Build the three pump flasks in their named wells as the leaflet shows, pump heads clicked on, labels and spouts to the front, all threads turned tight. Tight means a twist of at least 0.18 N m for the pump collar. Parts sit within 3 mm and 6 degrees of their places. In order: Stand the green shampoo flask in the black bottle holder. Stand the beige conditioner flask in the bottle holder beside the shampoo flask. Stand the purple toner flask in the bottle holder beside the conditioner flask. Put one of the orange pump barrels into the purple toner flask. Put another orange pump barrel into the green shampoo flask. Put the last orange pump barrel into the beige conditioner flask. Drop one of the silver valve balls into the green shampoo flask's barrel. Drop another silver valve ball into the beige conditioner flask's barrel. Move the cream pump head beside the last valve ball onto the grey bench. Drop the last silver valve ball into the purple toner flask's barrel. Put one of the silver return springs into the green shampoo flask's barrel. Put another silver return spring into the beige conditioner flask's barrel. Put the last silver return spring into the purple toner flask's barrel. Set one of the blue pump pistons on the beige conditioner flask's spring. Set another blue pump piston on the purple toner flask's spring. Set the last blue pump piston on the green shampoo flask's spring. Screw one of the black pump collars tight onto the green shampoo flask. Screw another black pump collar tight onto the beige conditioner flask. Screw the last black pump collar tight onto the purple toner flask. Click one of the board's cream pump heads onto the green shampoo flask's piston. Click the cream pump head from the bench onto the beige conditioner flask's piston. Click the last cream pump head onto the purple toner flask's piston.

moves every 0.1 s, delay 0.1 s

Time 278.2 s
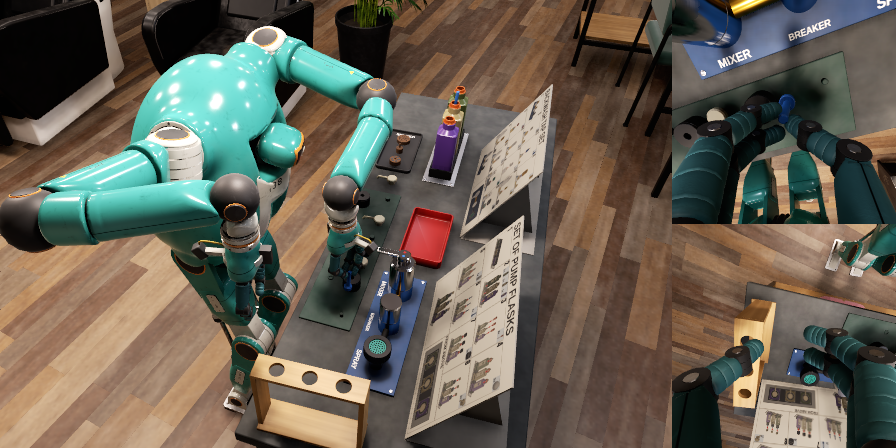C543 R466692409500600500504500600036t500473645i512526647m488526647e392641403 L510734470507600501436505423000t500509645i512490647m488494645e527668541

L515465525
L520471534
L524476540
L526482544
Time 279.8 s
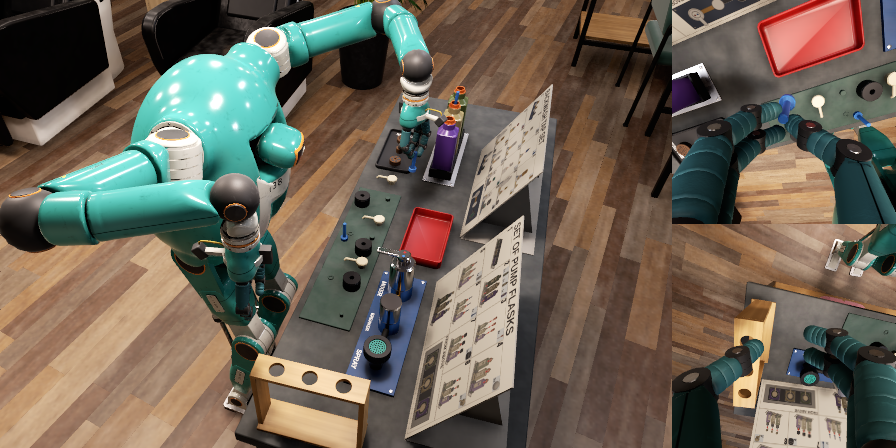C543 R466692409500600500504500600036t500473645i512526647m488526647e392641403 L554707547506600500436505423000t500509645i512490647m488494645e533652619

L527490546
L527491547
L527491547
L527490547
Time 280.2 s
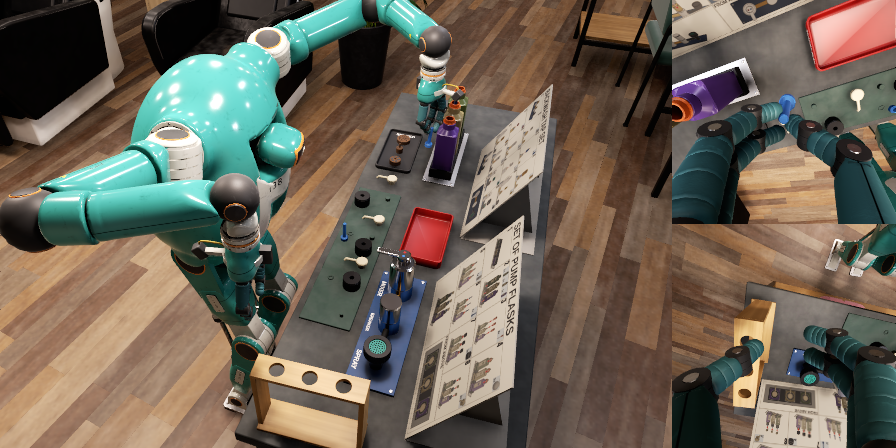C543 R466692409500600500504500600036t500473645i512526647m488526647e392641403 L566703567506600501436504423000t500509645i512490647m488494645e525651632

L528490546e486493517
L526491543
L524491539
L518493531
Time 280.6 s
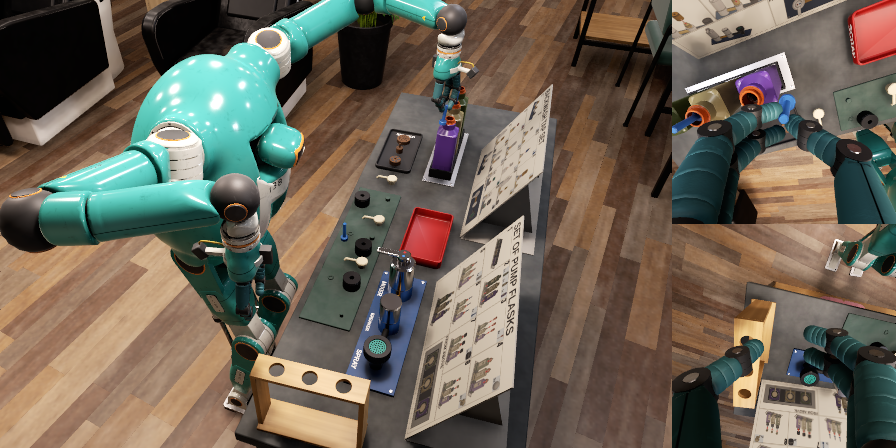C543 R467692409500600500504500600036t500473645i512526647m488526647e392641403 L576699585506600500436504423000t500509645i512490647m488494645e521649637

L512496522
L506498511
L502499503
hold
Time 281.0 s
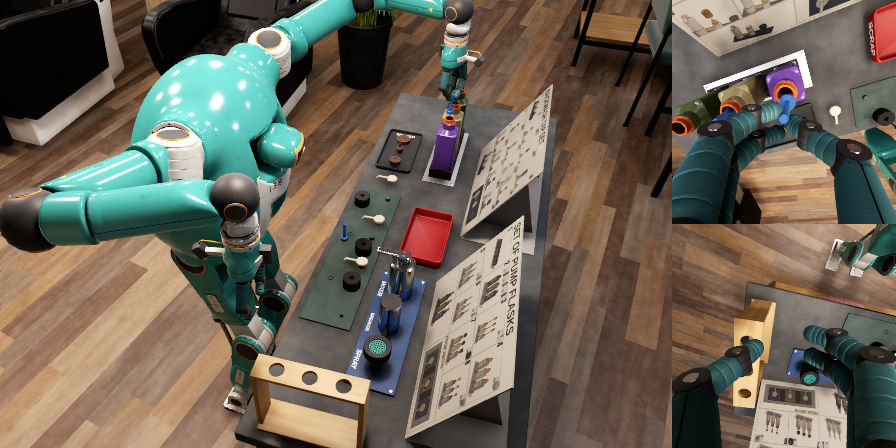C543 R466692409500600500504500600036t500473645i512526647m488526647e392641403 L580697593506600501436504423000t500509645i512490647m488494645e519649639

hold
L501505500500500497500
L501509499500500495500
L500509500
L501506500
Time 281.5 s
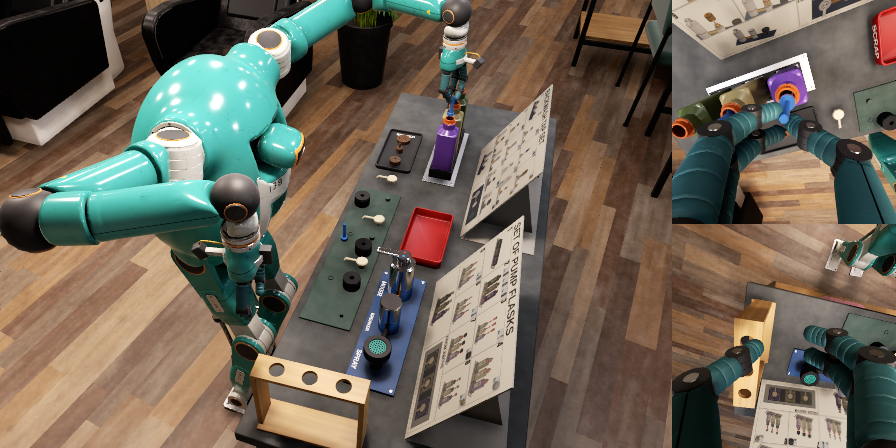C543 R466692409500600500504500600036t500473645i512526647m488526647e392641403 L581699593510599501436507423000t500509645i512490647m488494645e518649640

L501504500
hold
hold
hold
